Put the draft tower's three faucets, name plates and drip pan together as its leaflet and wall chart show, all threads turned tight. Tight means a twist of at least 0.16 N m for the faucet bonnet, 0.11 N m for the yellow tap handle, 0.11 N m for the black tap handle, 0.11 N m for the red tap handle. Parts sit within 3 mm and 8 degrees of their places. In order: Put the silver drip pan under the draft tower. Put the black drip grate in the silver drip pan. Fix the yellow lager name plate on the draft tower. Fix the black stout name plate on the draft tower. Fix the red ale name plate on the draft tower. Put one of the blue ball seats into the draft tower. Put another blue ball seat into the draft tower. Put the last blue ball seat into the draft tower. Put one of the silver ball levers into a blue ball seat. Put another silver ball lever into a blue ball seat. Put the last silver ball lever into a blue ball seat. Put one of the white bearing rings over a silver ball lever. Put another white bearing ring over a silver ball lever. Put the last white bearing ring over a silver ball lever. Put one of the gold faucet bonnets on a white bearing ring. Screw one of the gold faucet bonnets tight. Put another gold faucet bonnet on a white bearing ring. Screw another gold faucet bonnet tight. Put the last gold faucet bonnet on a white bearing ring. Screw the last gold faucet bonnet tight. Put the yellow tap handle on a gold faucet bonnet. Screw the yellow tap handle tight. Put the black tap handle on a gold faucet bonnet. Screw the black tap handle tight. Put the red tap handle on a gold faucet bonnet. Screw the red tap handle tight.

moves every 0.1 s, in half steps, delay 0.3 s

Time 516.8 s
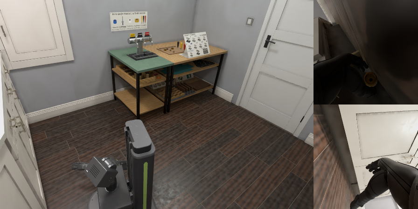C533 R355832500435561546424453454081t513490603i518589604m503590605r489590602l476588586e474805492 L367874261425541448550486415050t513492604i520429605m505429605r492466555l482467550e456795282

L492498494
L494500497
hold
hold
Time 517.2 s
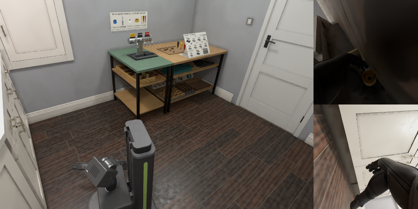C533 R355832500435561546424453454081t513490603i518589604m503590605r489590602l476588586e474805492 L365874260425541448551485415050t513492604i520429605m505429605r492466555l482467550e453796283

hold
L496498499t500494500i500505500m500505500
hold
L496500499i500505500m500505500
L499500499t500496500i500505500m500505500
Lt500496500i500505500m500505500
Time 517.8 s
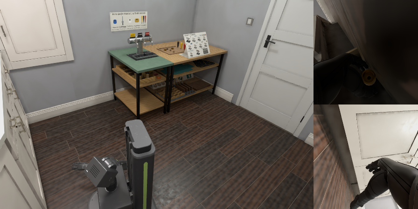C533 R355832500435561546424453454081t513490603i518589604m503590605r489590602l476588586e474805492 L364875260425541448551485415048t513491604i520430605m505430605r492466555l482467550e452796283

Lt500496500i500505500m500505500
Lt500496500i500504500m500505500
Lt500501500i500502500m500499500
Lt500496499m500502499
